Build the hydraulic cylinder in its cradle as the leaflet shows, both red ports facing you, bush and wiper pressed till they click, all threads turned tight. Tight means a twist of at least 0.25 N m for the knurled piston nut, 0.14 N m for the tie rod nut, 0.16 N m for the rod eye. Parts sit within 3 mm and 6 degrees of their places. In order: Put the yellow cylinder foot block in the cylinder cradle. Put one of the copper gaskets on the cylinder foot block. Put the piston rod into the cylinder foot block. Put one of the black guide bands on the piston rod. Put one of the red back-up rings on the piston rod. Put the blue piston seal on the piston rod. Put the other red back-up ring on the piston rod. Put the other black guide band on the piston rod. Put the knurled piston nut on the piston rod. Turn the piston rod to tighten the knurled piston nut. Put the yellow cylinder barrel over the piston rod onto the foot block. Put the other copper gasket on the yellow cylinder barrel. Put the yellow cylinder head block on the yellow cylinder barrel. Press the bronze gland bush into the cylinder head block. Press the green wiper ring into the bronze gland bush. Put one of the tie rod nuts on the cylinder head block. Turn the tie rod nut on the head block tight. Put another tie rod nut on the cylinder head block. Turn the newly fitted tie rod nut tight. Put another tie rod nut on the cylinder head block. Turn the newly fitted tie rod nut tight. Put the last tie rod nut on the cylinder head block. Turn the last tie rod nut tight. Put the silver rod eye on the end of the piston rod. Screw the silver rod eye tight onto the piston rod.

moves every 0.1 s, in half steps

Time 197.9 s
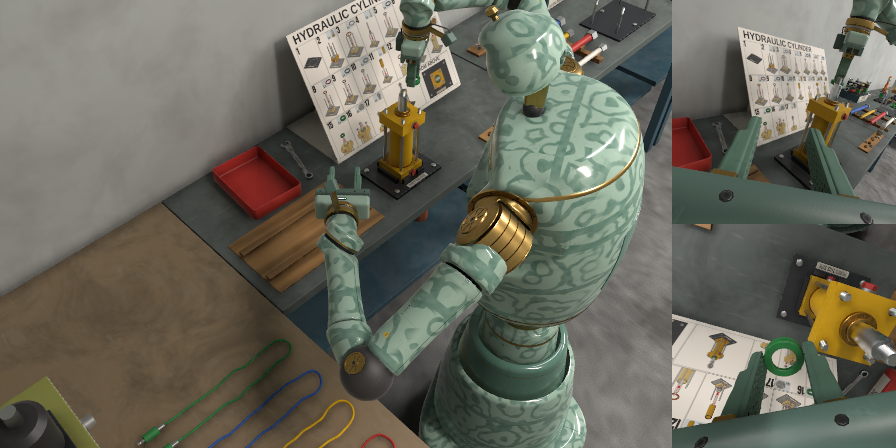C547 R539757607499600502470501405036e608717634 L496757529506503600600501494044e504759402

R469426425500500500500e432458491
R467454415e429466483
R472478428
R479494448
R490500475
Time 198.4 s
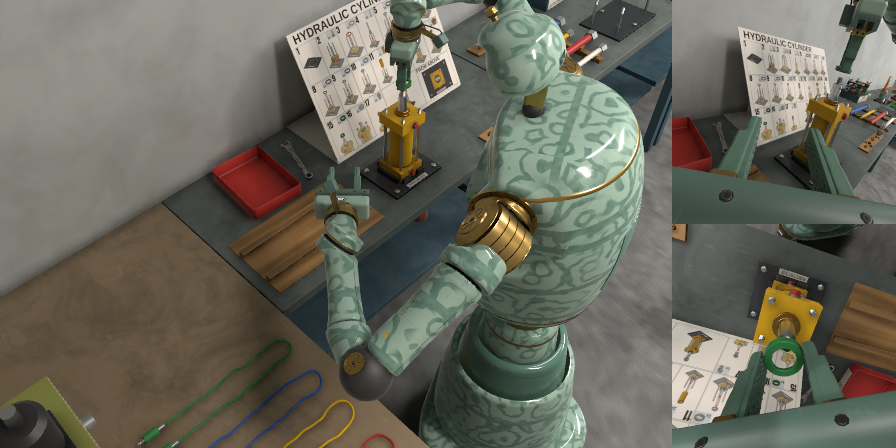C547 R532748590499600502470501405036e591710630 L496757529506503600600501494044e503759402

R498500490
R501500499
hold
R500502500
R500516500
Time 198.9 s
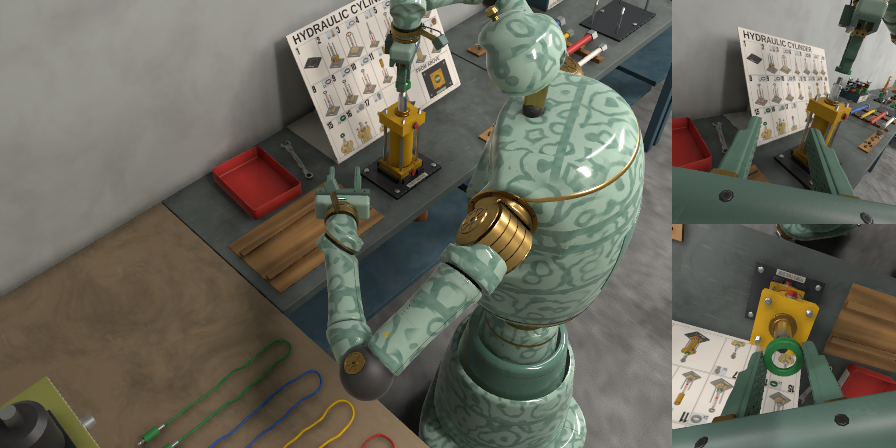C547 R532749589499600501470501405036e590710630 L496757529506503600600501494044e504759402

R501530501499500499500
R503534503
R501528501
R501522499
R501516499
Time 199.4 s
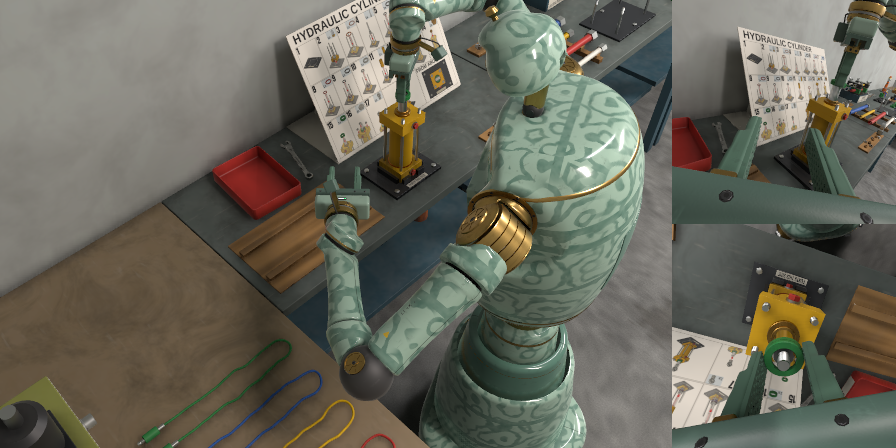C547 R532757589499600501470500405036e590714631 L496757529506503600600501494044e503759402

hold
R500502500
hold
hold
R501522501
R501546501
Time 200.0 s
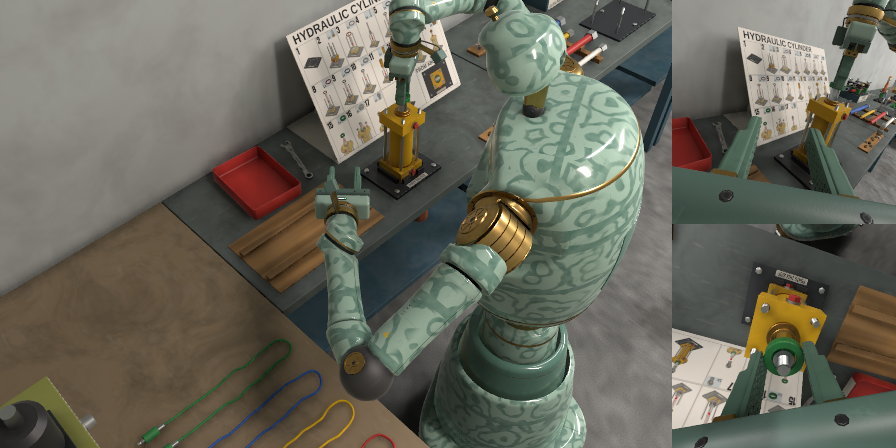C547 R532759589499600501470500404036e591716631 L496757529506503600600501494044e504758402

R500546500
R500532500
R501516499
hold
R500504500
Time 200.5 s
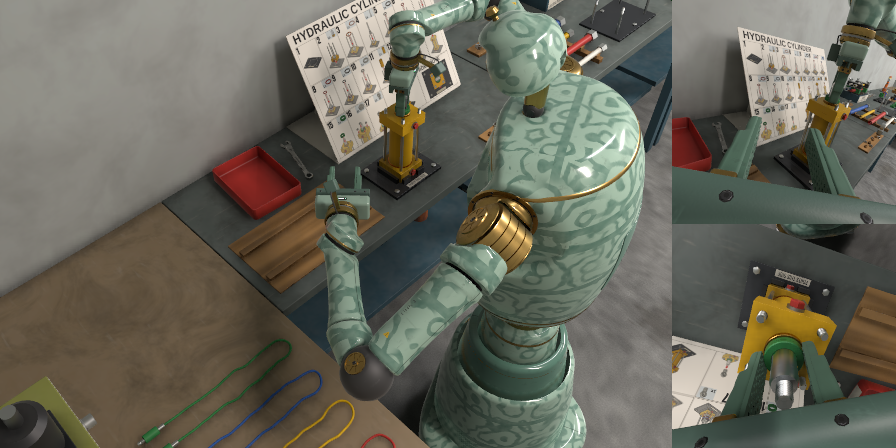C547 R532766589499600501470500405036e591720632 L496757529506503600600501494044e504758402

hold
hold
R500510500
R500518500
R500526500
R501530501
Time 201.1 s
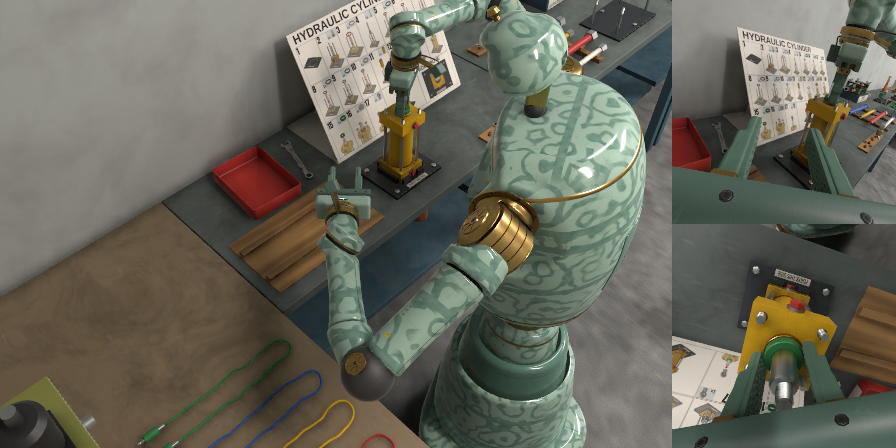C547 R532767589498600501470501405037e591720632 L496757529506503600600501494044e504759402

R500530500500500497500
hold
hold
R501518501
R500510500
R500502500
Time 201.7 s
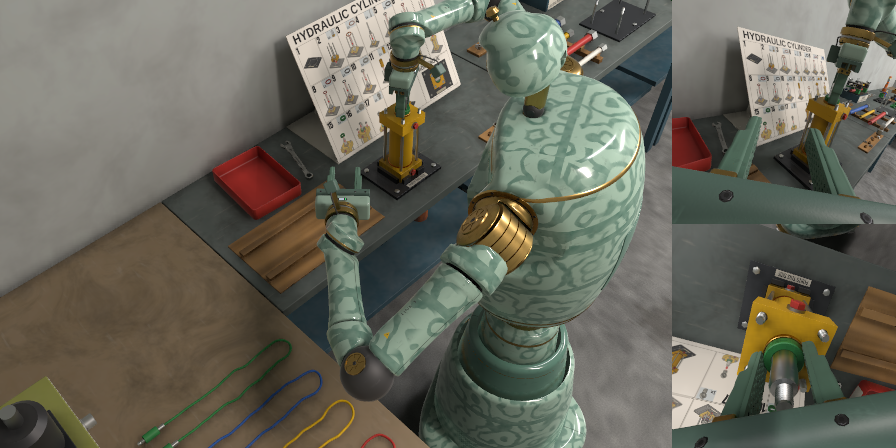C547 R532767589499600501470501405036e591720632 L496757529506503600600501494044e504759402

R500496500
hold
R500494500
hold
hold
R500494500500500500510
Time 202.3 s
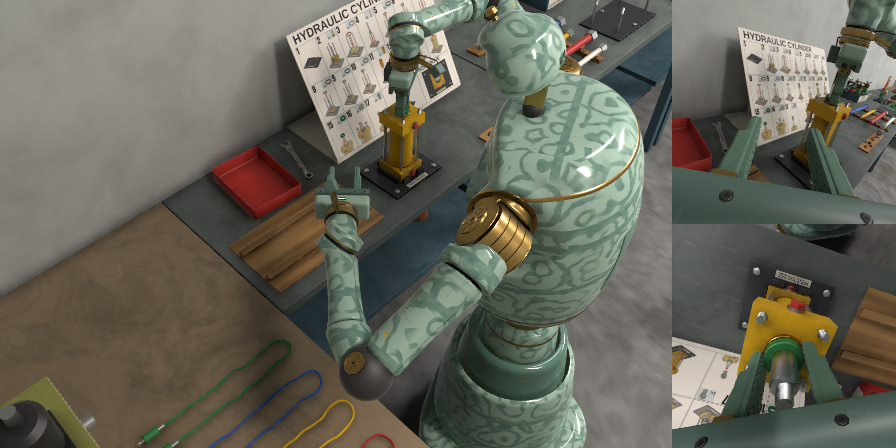C547 R532767589500600501470501405041e591720632 L496757529506503600600501494044e503758402

R500494500500500500508
hold
hold
R501488499
R501466499
